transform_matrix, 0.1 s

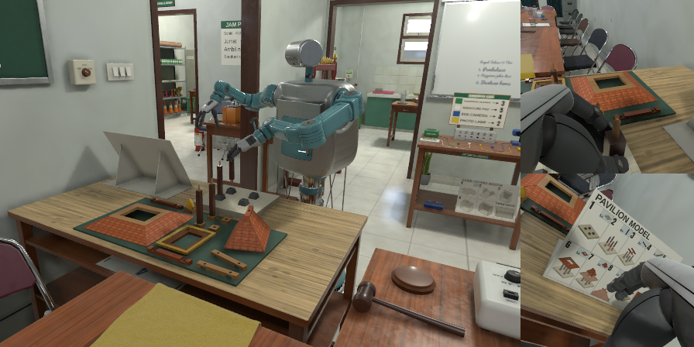R 325 -460 276, 0 0 -100, 100 0 0, 96, tips 15 -12 123, 21 106 124, 4 106 125. L 445 -101 200, 24 -64 -73, -93 -37 1, 15, tips 16 -31 125, 21 -61 126, 4 -61 125. Base. Camera 1362 1096 592, -64 -71 -30, -74 67 2
right matrix: -0.001 1.000 -0.001 0.325 1.000 0.000 -0.001 -0.460 -0.001 -0.001 -1.000 0.276; gripper: 0.096; thumb: 0.015 -0.012 0.123; index: 0.021 0.106 0.124; middle: 0.004 0.106 0.125
left matrix: 0.275 -0.930 0.243 0.445 -0.675 -0.367 -0.640 -0.101 0.685 0.012 -0.729 0.200; gripper: 0.015; thumb: 0.016 -0.031 0.125; index: 0.021 -0.061 0.126; middle: 0.004 -0.061 0.125
base: 0.000 0.000 0.000

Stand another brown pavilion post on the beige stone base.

right matrix: -0.001 1.000 0.000 0.325 1.000 0.001 -0.001 -0.460 -0.001 0.000 -1.000 0.276
left matrix: 0.275 -0.930 0.243 0.442 -0.675 -0.367 -0.640 -0.107 0.685 0.012 -0.729 0.179; gripper: 0.000; thumb: 0.015 -0.035 0.124; index: 0.021 -0.058 0.125; middle: 0.004 -0.060 0.125
